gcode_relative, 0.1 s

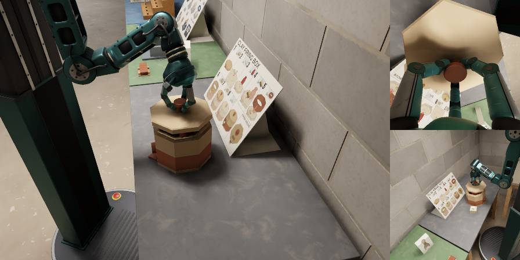R 361 91 213, -5 2 -100, -86 50 5, 19, tips 0 -19 151, 16 9 152, -14 8 151. Base. Camera 668 -616 725, -27 74 -62, 94 34 -1

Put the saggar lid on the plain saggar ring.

G91 G1 X-1.2 Y1.4 Z-4.1 A0.1 B-0.2 C0.3 S25.5
